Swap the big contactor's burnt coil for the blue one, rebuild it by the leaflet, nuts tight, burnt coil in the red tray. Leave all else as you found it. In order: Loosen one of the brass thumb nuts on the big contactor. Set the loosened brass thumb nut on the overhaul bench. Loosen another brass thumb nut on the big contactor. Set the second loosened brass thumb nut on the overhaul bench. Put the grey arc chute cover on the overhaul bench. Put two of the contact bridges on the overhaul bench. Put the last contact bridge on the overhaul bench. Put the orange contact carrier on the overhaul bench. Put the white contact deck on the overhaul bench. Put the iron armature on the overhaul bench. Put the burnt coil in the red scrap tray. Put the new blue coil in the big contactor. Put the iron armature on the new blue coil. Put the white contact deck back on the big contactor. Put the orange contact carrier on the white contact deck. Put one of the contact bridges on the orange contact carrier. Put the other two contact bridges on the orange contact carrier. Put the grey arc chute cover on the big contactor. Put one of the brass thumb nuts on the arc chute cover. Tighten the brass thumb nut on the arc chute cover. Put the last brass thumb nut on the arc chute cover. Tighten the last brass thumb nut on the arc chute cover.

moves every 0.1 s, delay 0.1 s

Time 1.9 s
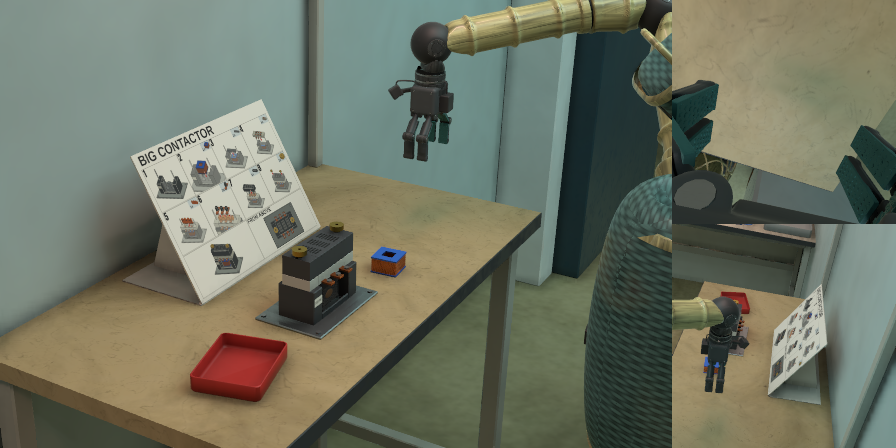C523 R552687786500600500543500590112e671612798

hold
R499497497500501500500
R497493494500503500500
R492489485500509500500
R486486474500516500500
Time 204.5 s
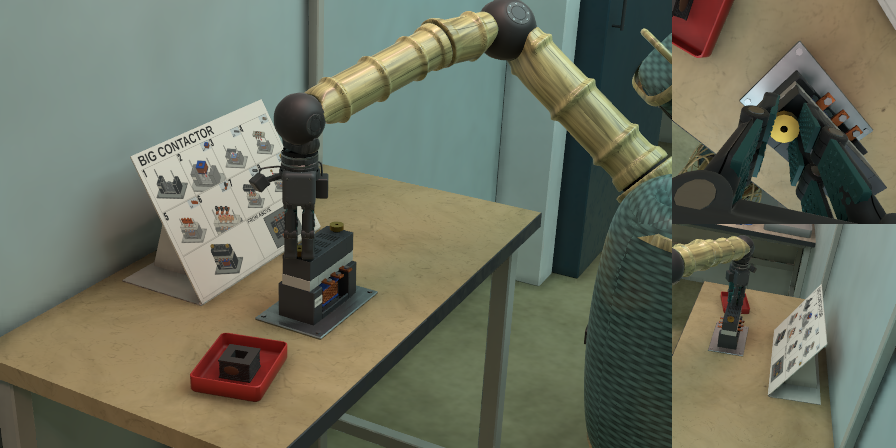C523 R489692675500600500521500598021e585608744

R500500500501558500500
R500500500501557500500e511476469
R500500500501558500500
R500500500501558499500e511478464
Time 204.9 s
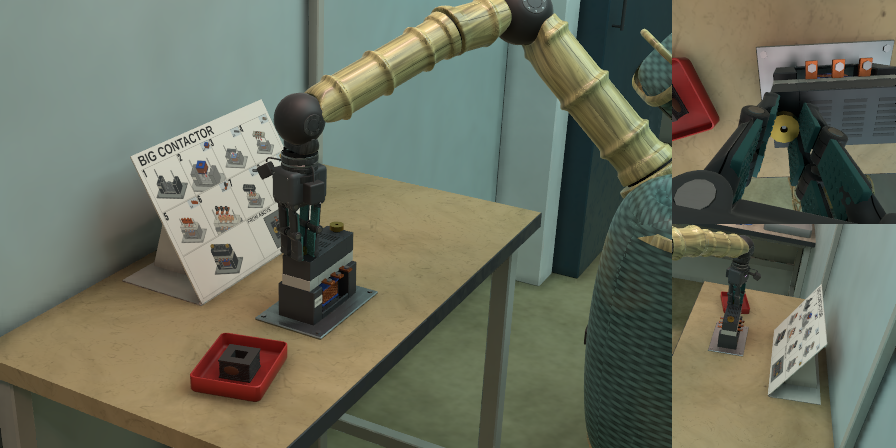C523 R489692675500600499583501556021e588601736

R500500500501558499500
R500500500501557500500e510482460
R500500500501558500500
R500500500501558499500e509485455
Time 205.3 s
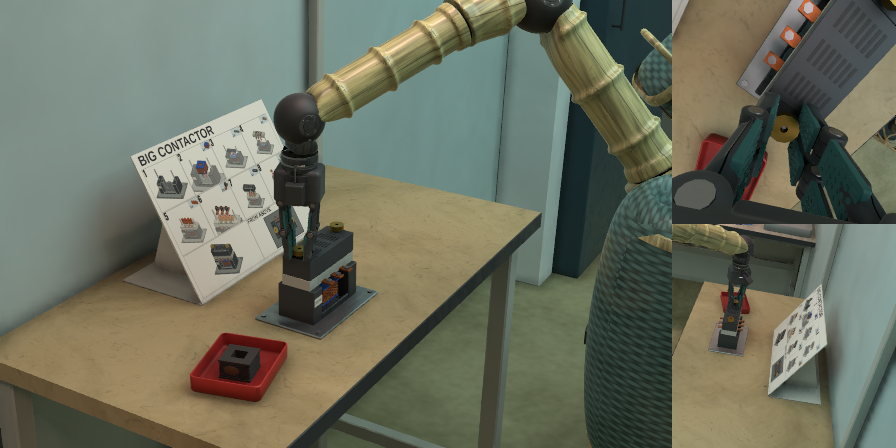C523 R489692675500600499596500473021e593592720

R500500500501558499500
R500500500501546500500e507492461
R500500500501524500500
hold
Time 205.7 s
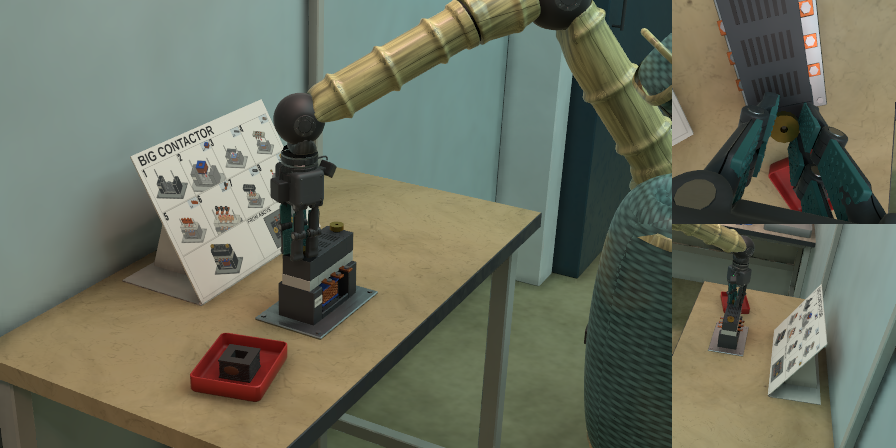C523 R489692675500600499544499410021e597586701

hold
R500500500501500500516
hold
R500499500
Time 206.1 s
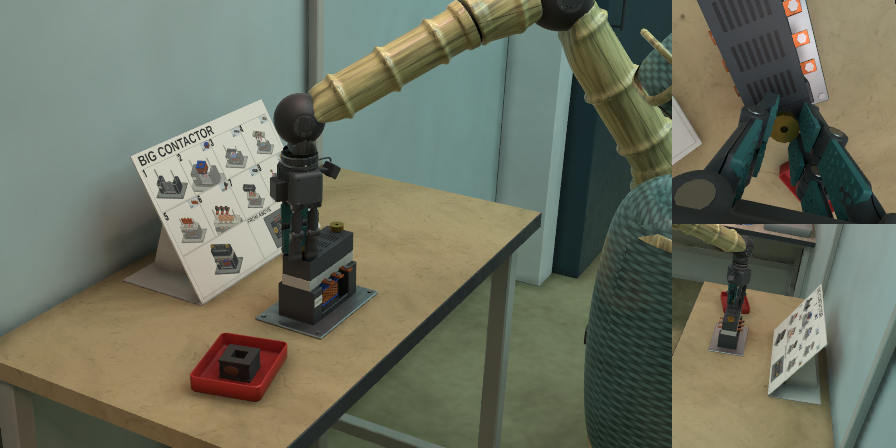C523 R489692675500600500542500409035e597586700

hold
R500500500500497500500
R500500500500478500500
R500500500500456500500e493508536
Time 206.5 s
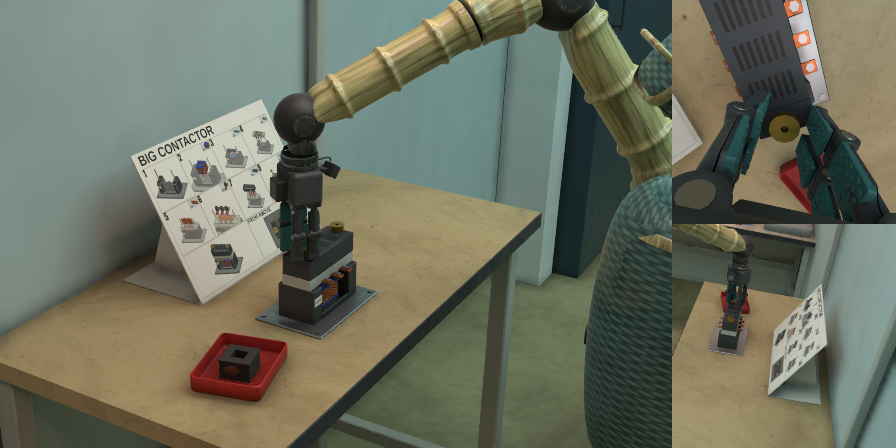C523 R489692675500600500547500412037e597587703

R500500501500445500500
R500500501500442500500e489515546
R500500499500442500500
R500500500500443500500e488519541
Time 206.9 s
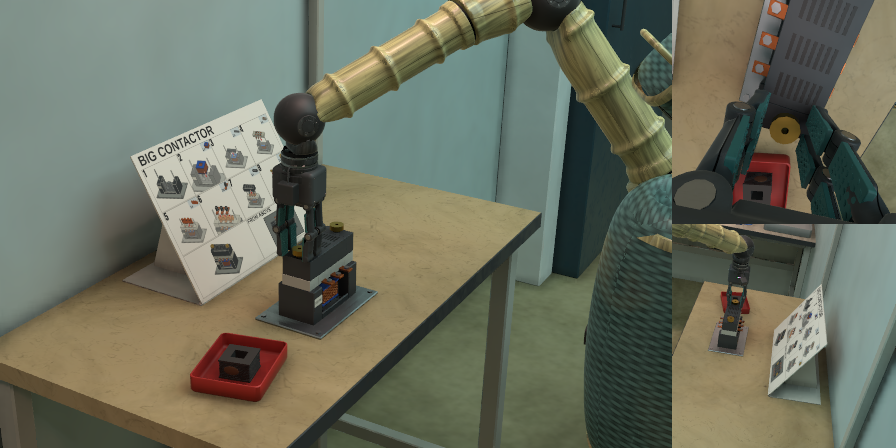C523 R489692675500600500597500474037e593592722

R500500500500442499500
R500500500500442499500e488523536
R500501499500443500500
R500501500499442500500e488524531
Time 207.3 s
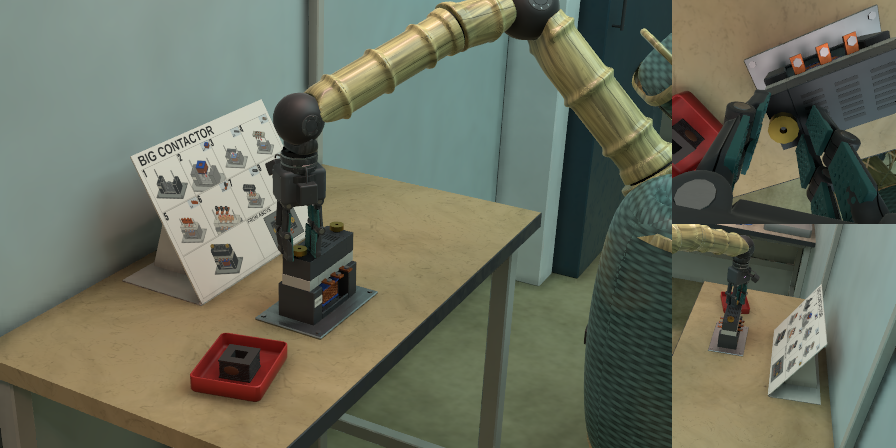C523 R489692675500600501582500557037e588602737

R500500499500442500500e488526530
R500500500500443500500
R501500500500443499500e489525523
R500500499500442500500
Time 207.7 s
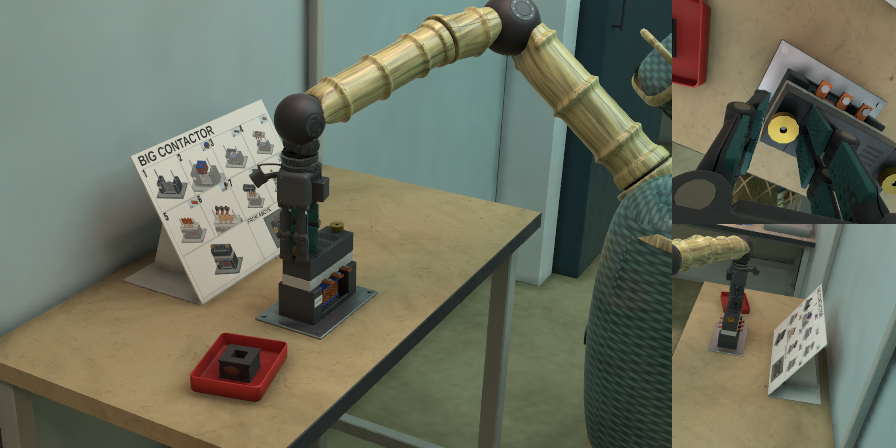C523 R489692675500600500510500600037e583612748

R500501500500443500500e489526519
R500501500500444500500
R500500500500445500500e490524515
R500500499500446500500
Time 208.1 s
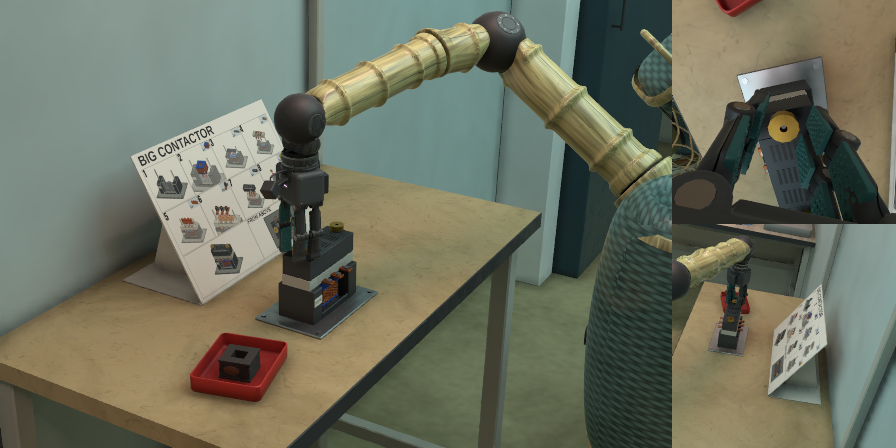C523 R489692675500600500432500573037e578623756

R500501499500445500500e490523512
R500500499500445500500e490524511
R500500500500446500500
R500500500500447500500e492521508
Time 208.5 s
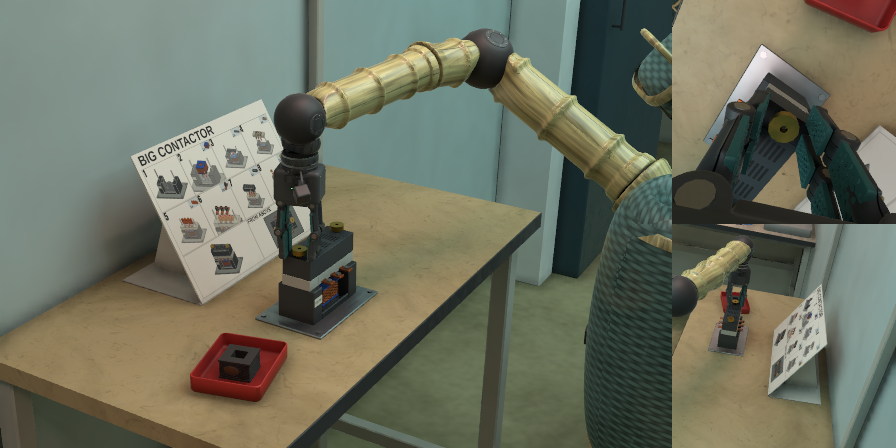C523 R489692675500600500400500500037e575632761

R500500500500457500500
R500501500500478500500
R501500500500494500474
R501500499
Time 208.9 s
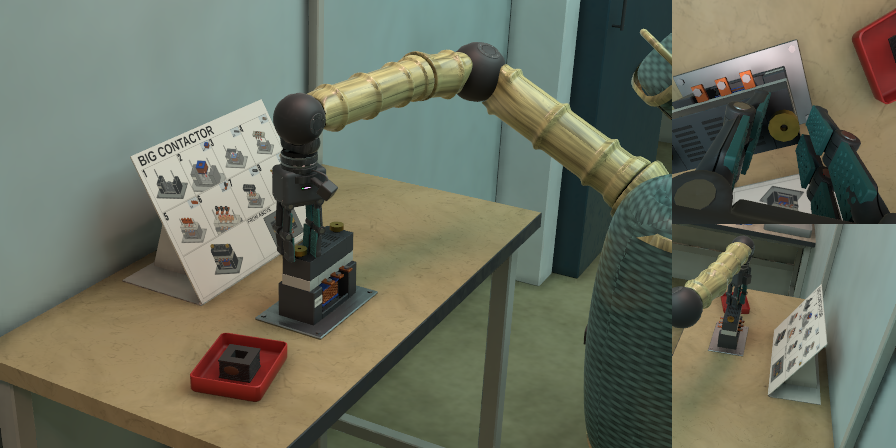C523 R489692675500600499412500452037e573637762

hold
R500500500
R500500500500510500500e500498499
R500500500500531500500e503491496
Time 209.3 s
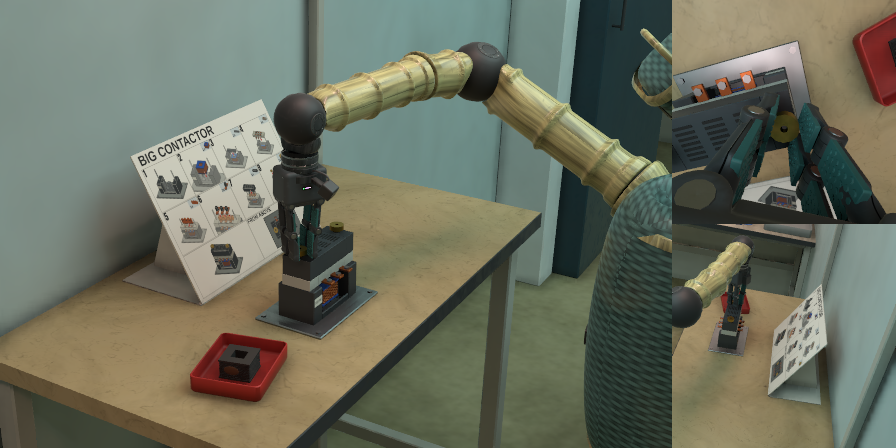C523 R489692675500600500411500454021e573636762

R500500500500547500500
R500500500501553500500e507480491
R500500500501555500500
R500500500500555500500e508478489
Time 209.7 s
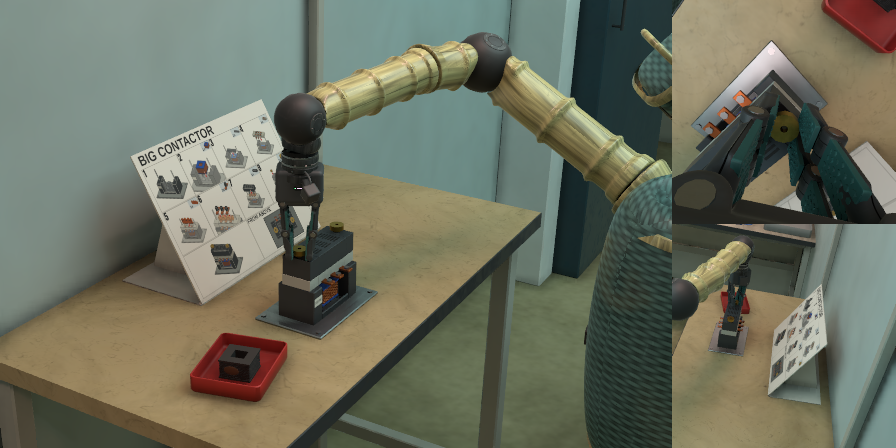C523 R489692675500600500401500510021e575631760

R500500500500555500500
R500500500500555500500e509477486
R500500500501555499500
R500500500501556499500e509477482
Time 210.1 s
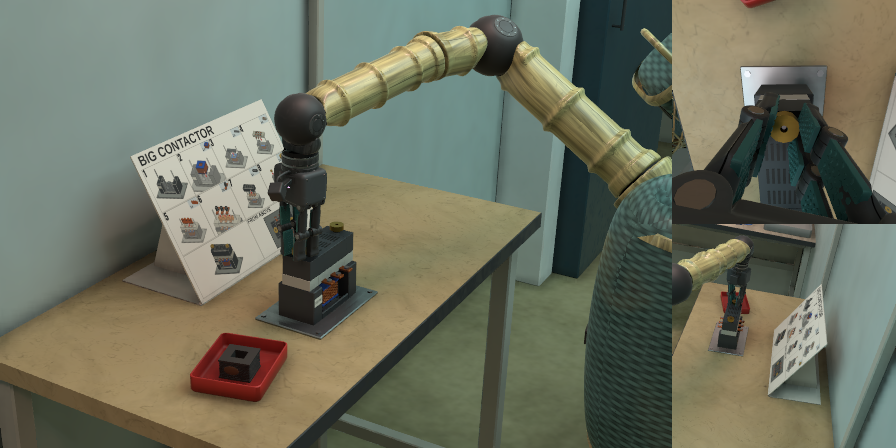C523 R490692675500600500449500586021e580618753

R500500500501558500500
R500500500501558500500e511475478
R500500500501558500500
R500500500501558500500e511475474
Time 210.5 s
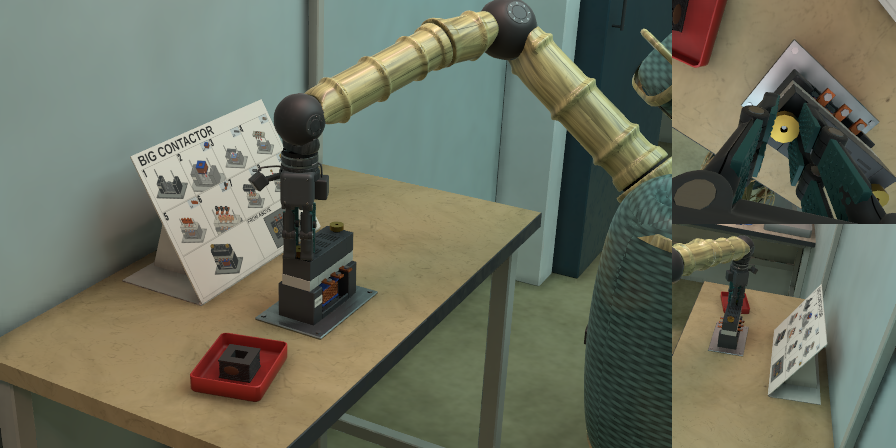C523 R489692675500600500532500595021e585608744

R500500500501558500500
R500500500501557500500e511476468
R500500500501558500500
R500500500501558499500e511478463
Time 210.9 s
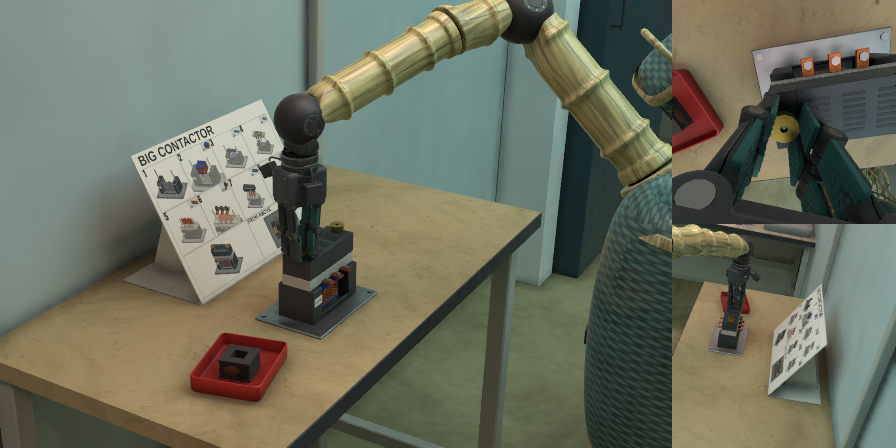C523 R489692675500600499593500538021e590597731

R500500500501558499500
R500500500501557500500e510482459
R500500500501557500500
R500500500501558500500e510486454
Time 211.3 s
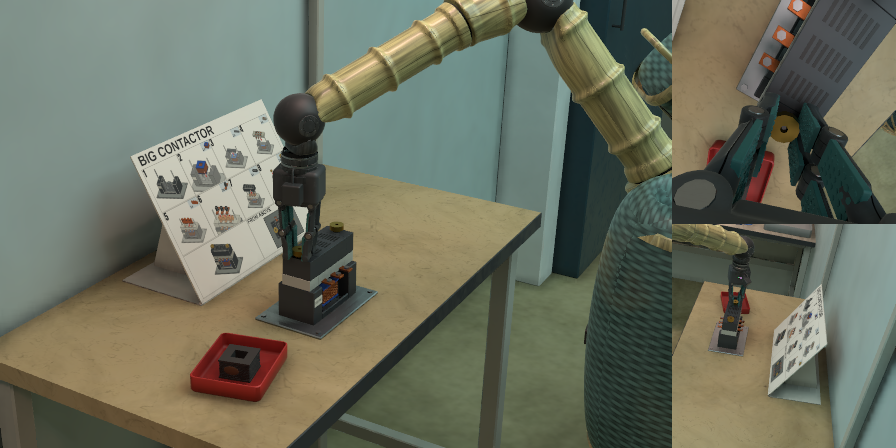C523 R489692675500600499589500454021e594590714

R500500500501556499500
R500500500501536499500
R500500500501513500500
R500499500501502500500
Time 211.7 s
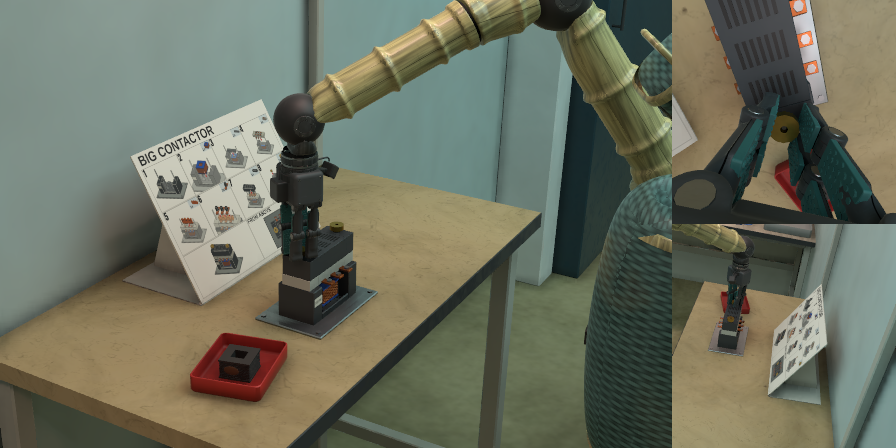C523 R489692675500600499543499410021e597587701

hold
R500499500501500500516
hold
hold
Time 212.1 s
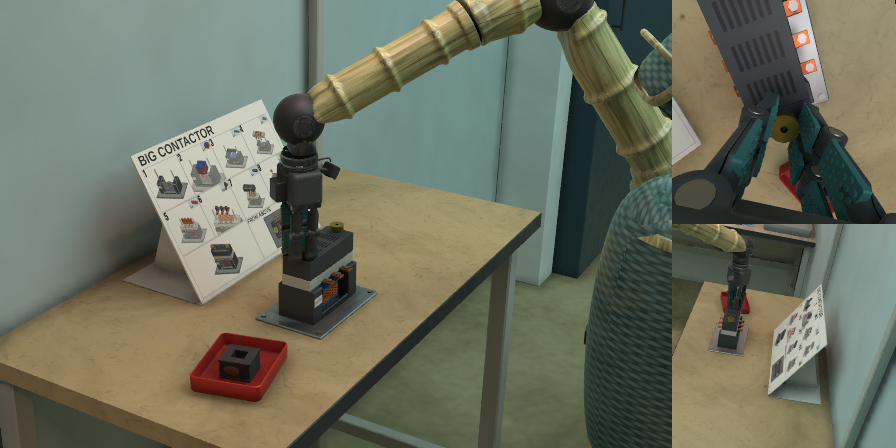C523 R489692675500600500542500409023e597587701

R500500500
R500501500500497500500
R500501500500479500500e496504521
R500500500500457500500
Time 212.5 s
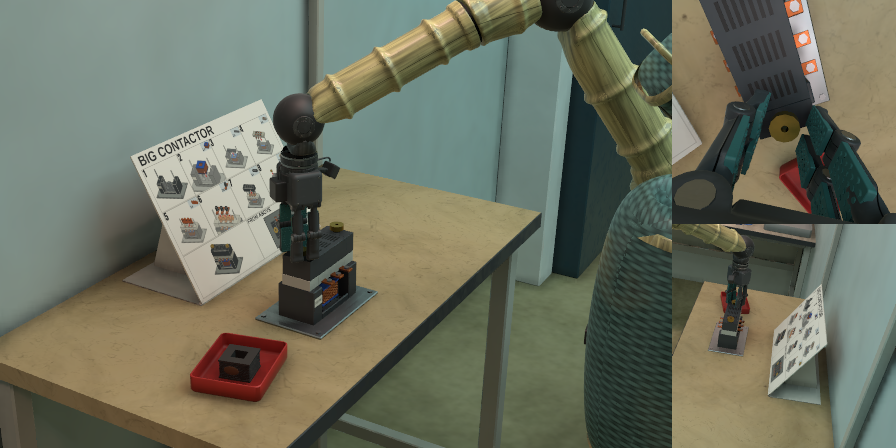C523 R489692675500600500547500412037e596587704

R500500501500446500500e491511544
R500500500500445500500
R500500500500445500500e490517542
R500500500500444500500
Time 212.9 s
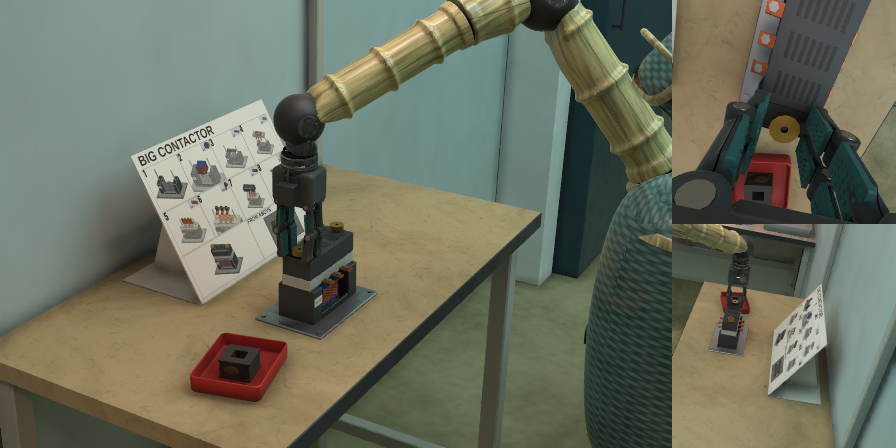C523 R489692675500600501596500471037e592593722

R500500501499444499500e489521538
R500500499499444499500e488522536
R500500499500445500500e488523533
R500500500500444500500
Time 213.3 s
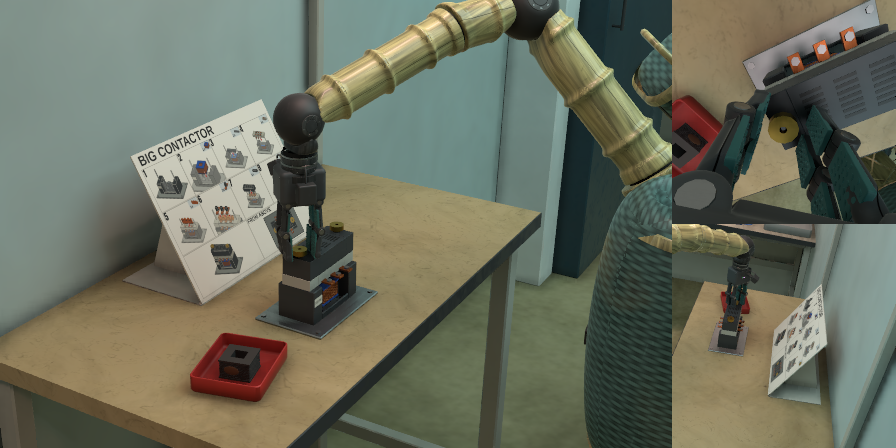C523 R489692675500600500585500552037e587602737

R500500500500444500500e489524527
R500501500500445500500
R500501500500445500500e489525523
R500500499500444500500
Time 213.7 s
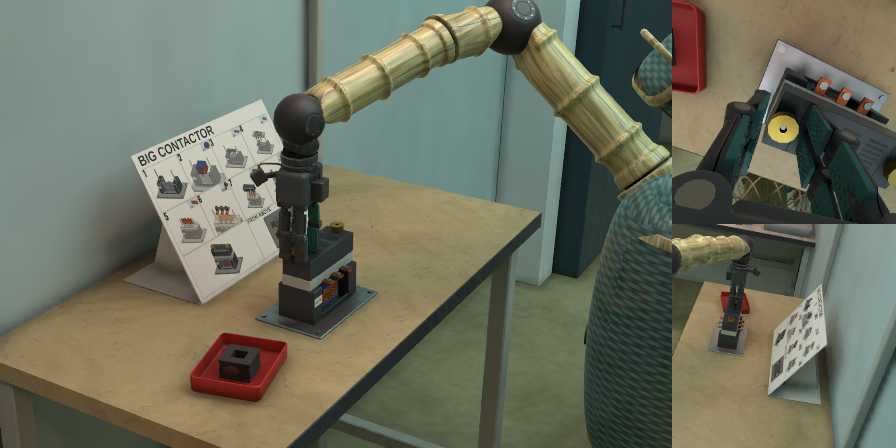C523 R489692675500600500519500598037e583612748

R500500499500444500500e489525519
R500500500500444500500
R500501500500444500500e489525516
R500500500500444500500
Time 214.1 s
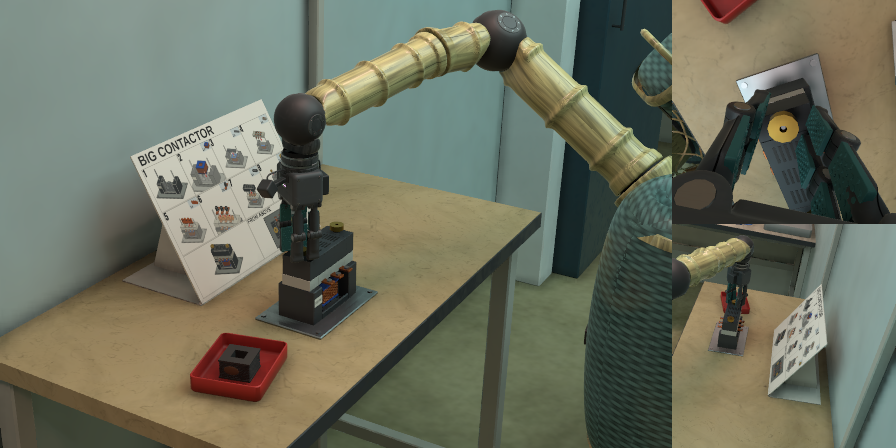C523 R489692675500600500439500579037e578623756

R500501500500446500500e490523512
R501500499500447500500e491523511
R501500499500447500500e491523509
R500500500500447500500
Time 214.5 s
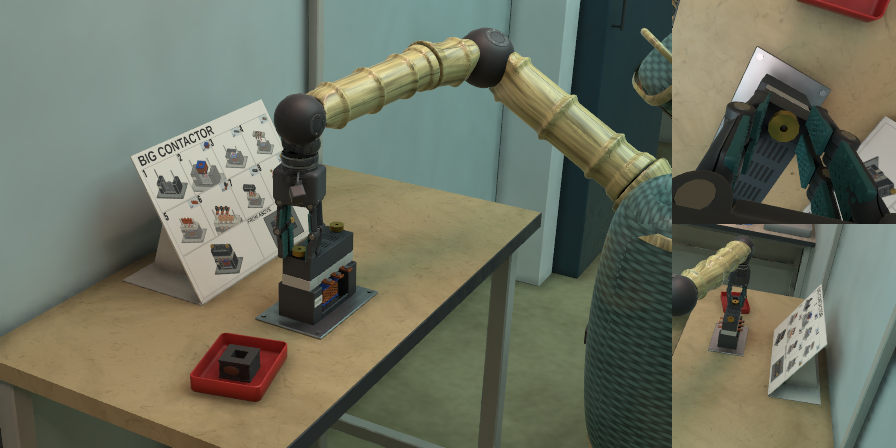C523 R489692675500600500402500520037e575630760

R500500500500447500500e492520507
R500500500501447500500
R500501500500460500500e494515504
R500500499500481500474
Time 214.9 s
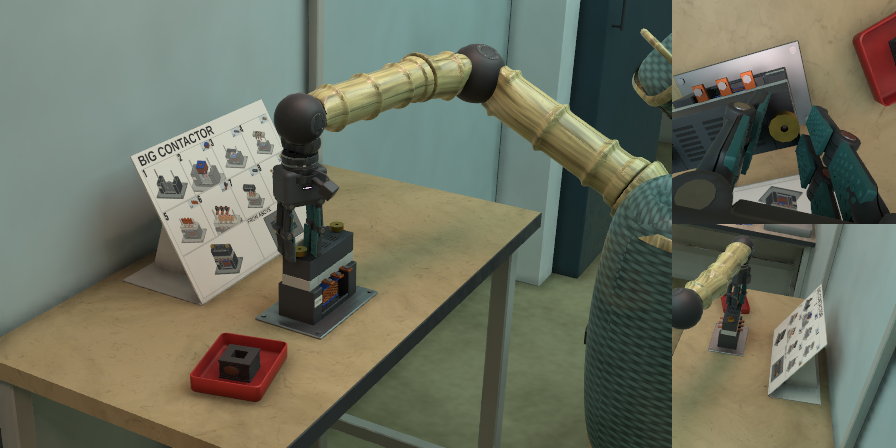C523 R489692675500600500422500438037e572640763

hold
hold
hold
hold
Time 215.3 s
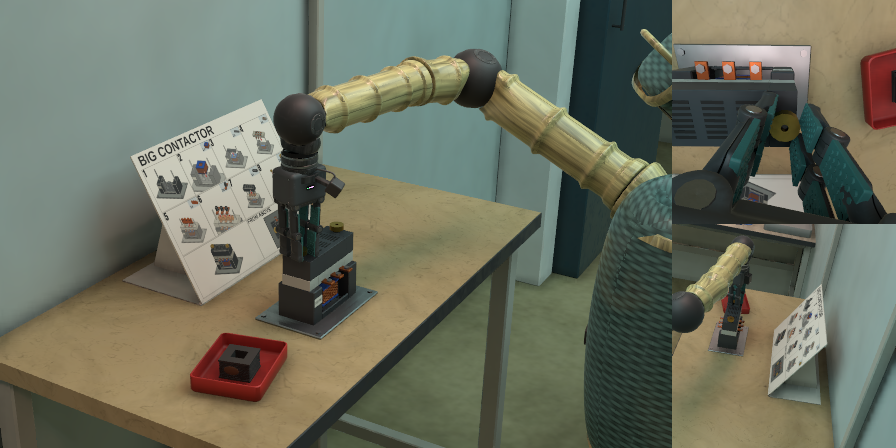C523 R489692675500600500428500431024e572640763

R500500499500514500500
R501500499500535500500e504488496
R500500499500549500500
R500500499500552500500e506482493
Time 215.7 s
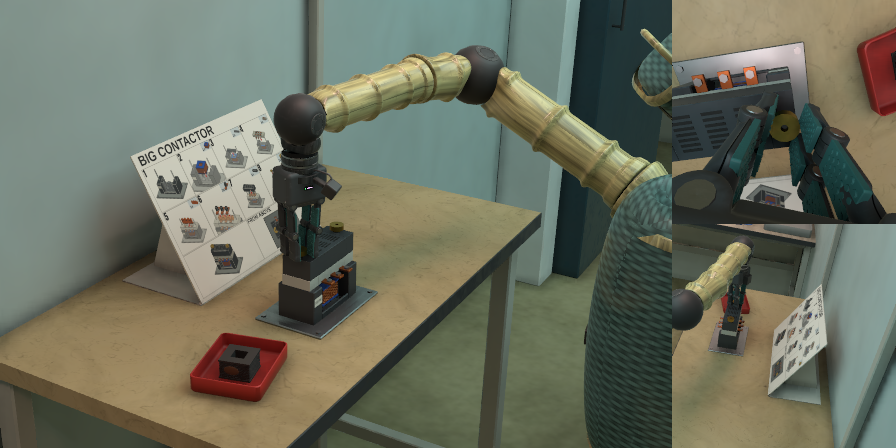C523 R489692675500600500409499459023e573635762

R500500499500553500500
R500500500500554499500e507480490
R500499500500555499500
R500499500500555500500e508478488
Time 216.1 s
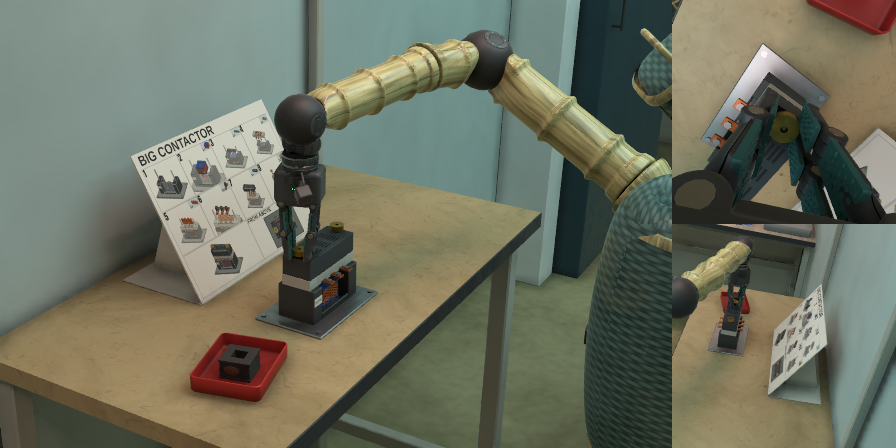C523 R489693675500600499407500537022e577627758

R500499500501555500500
R500499500501555499500e508477485
R500499500501555500500
R500499500500556500500e510476482
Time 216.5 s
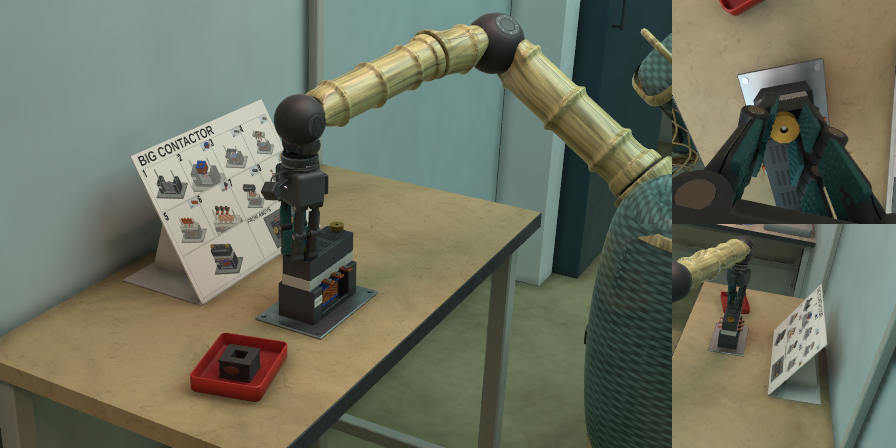C523 R489693675500600500455500589022e580619754

R500499500500557500500e510477480
R500499500501558500500e511476477
R500499500501558500500
R500499500501558500500e511475472
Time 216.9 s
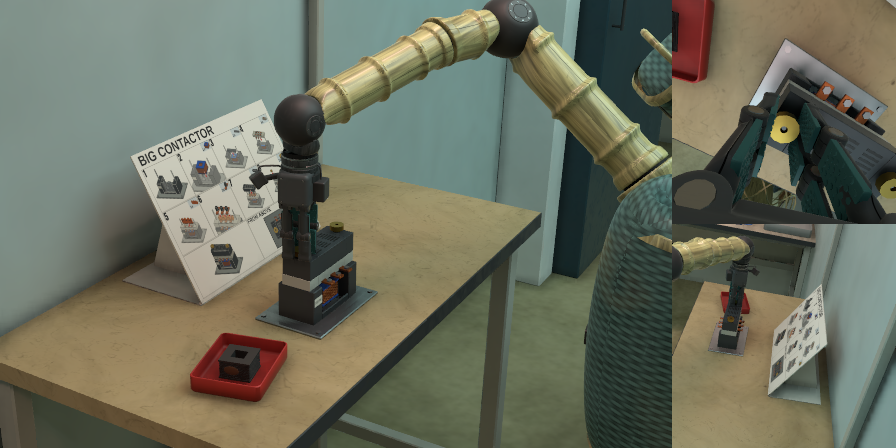C523 R489693675500600500548500588022e585606742

R500499500501558500500
R500499500500558500500e511476467
R500499500500558500500
R500499500501558500500e511479462
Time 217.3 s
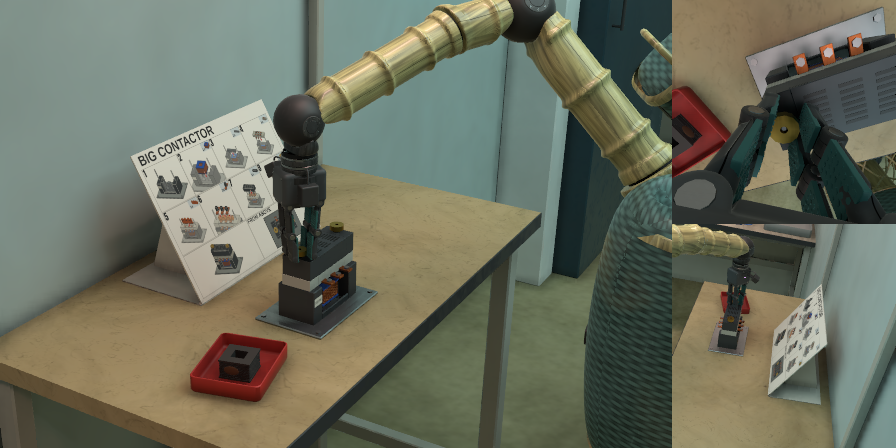C523 R489693675500600499598500522021e590596729

R500499500501559500500
R500499500501560500500e511482457
R500499500501557500500
R500499500501539500500
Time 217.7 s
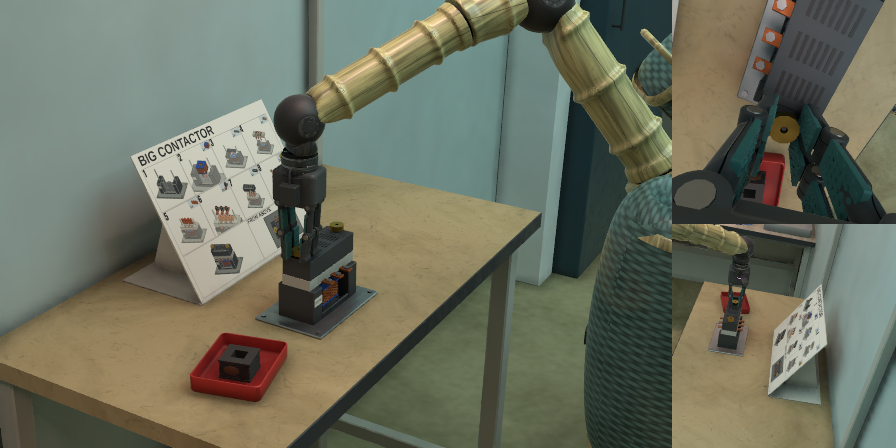C523 R489693675500600500581500441024e595589712

R500499500500517500500
R500499501500504500500
hold
R500499500501501500500
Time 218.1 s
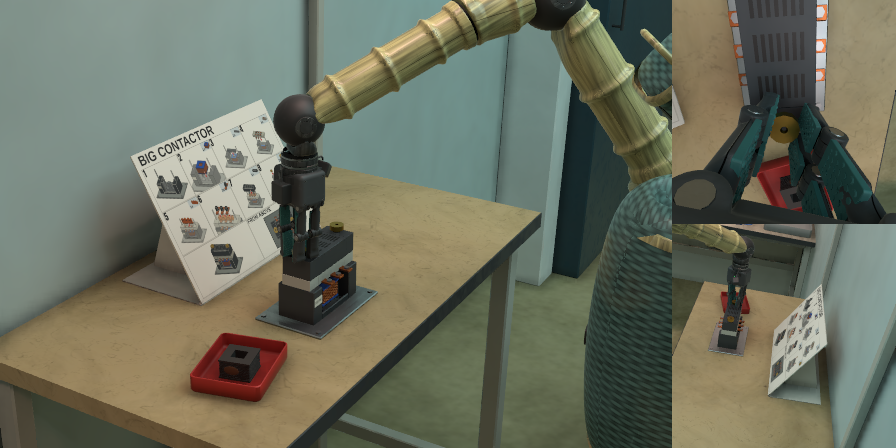C523 R489693675500600499564500423022e596588709

R500499500501512500500e501498491
R500499500500524500500
R500499500500521500500
hold
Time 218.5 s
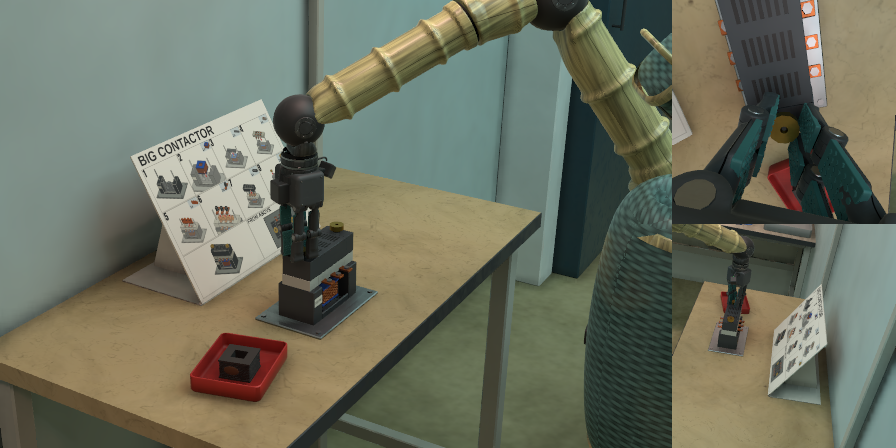C523 R489693675500600500546500411021e596587703

hold
R500499500500501500517
hold
hold
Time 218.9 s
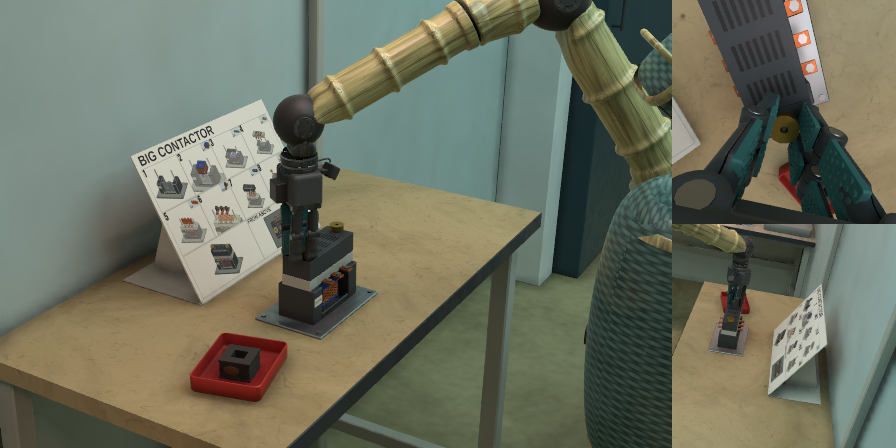C523 R489693675500600500543500410023e597587703

R500500500
R500499500
R500494500
R501488500500499500500
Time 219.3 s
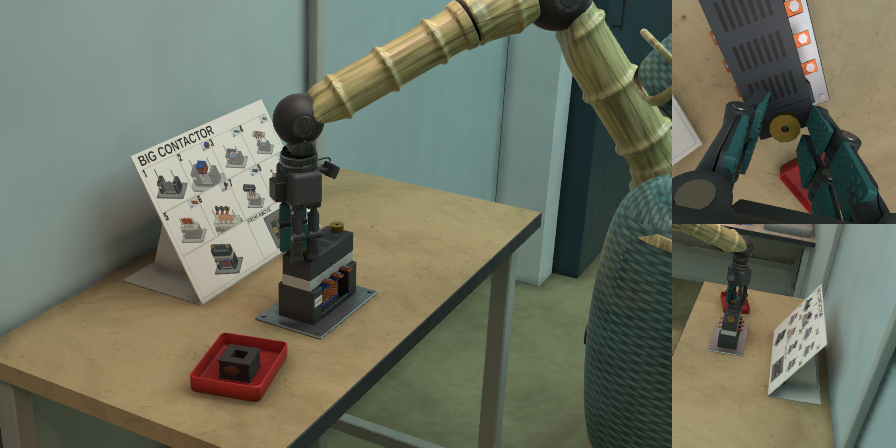C523 R489692675500600500542500409038e597587703

R506478498500493500500e510494507
R513471497500485500500e516491514
R524469496500472500500e522488524
R535471493500459500540e526488534
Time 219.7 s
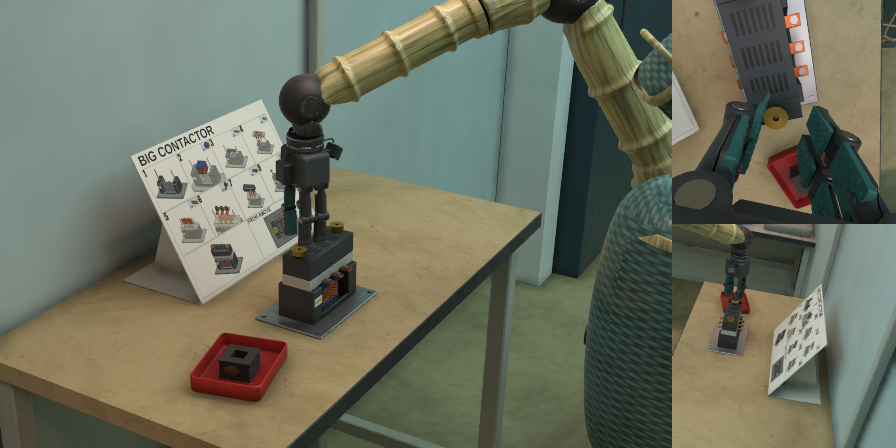C523 R493682675500600500556500417038e601584705

R541473491500452500540e528491541
R542474491500450500540e526495543
R537476492500455499540e521499539
R531479493500463499532e515501533
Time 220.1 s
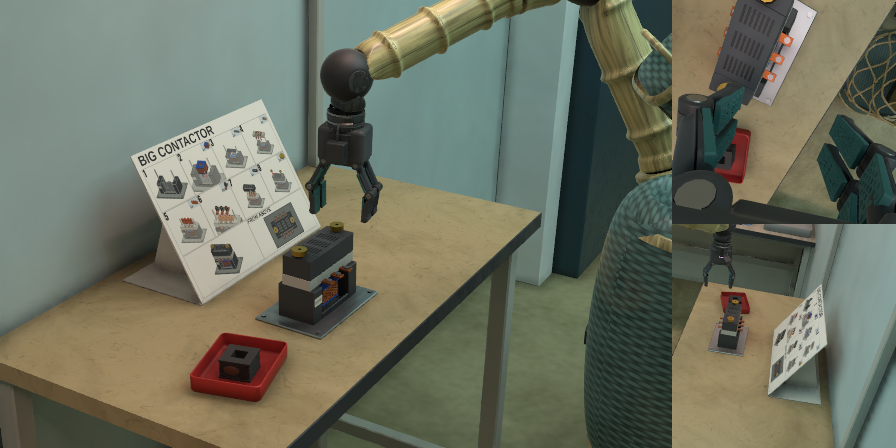C523 R510670671499600500596501473084e613580722

R521486495500474499500
R513492497500484499500
R506497498500492499500
hold
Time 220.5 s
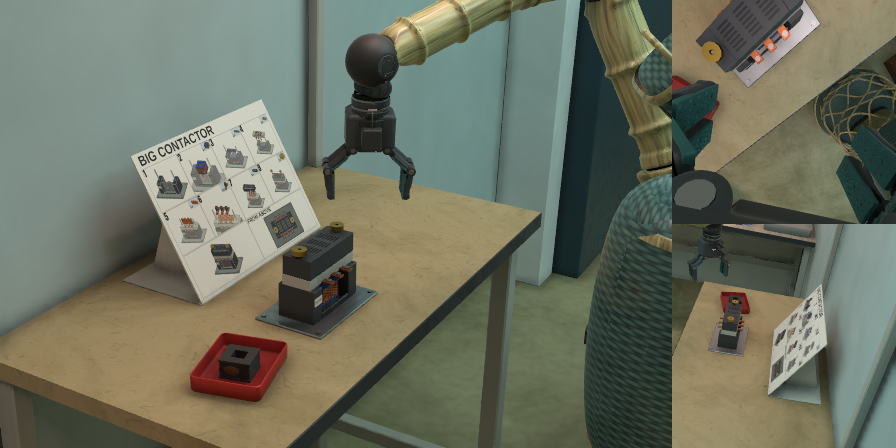C523 R519665669499600500600501508112e618580732

hold
hold
hold
hold
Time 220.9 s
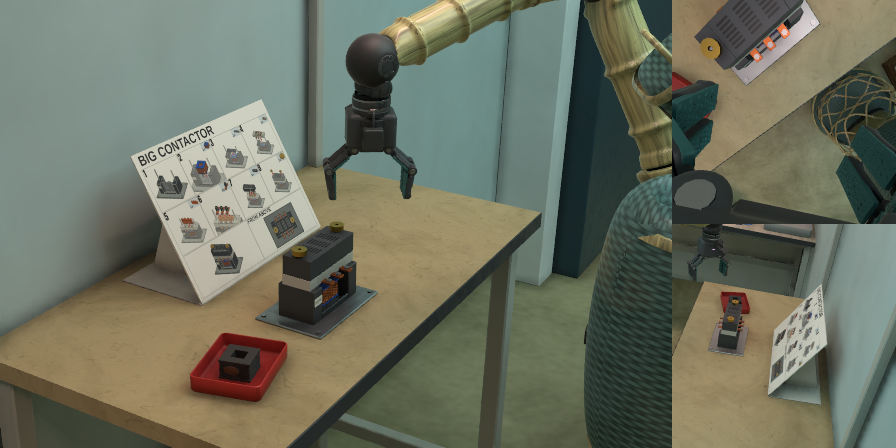C523 R519665669500600500600500509112e618580732

hold
hold
hold
hold
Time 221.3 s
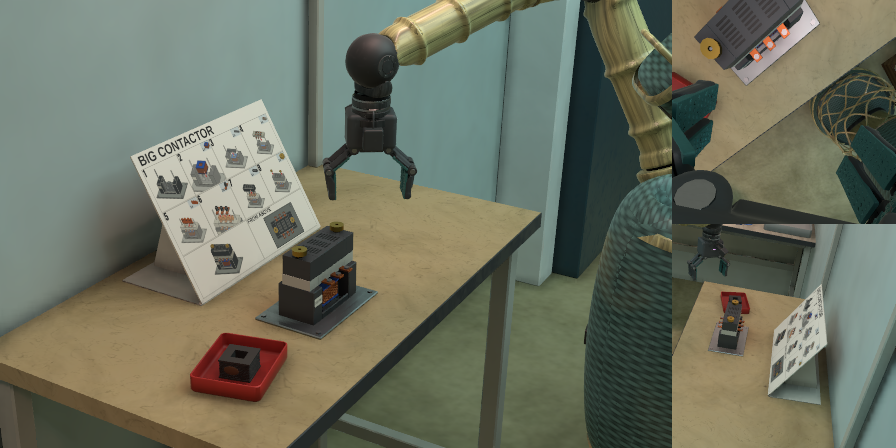C523 R519665669500600500600500508112e618580732

hold
hold
hold
hold
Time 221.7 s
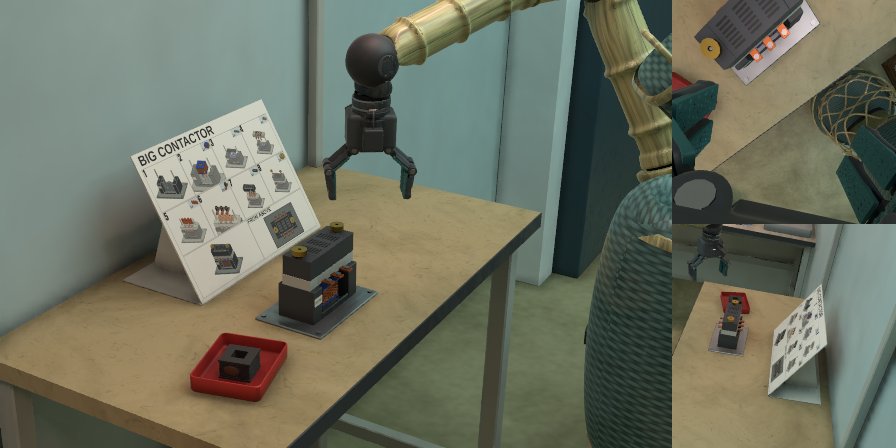C523 R519665669500600500600500508112e618580732

done
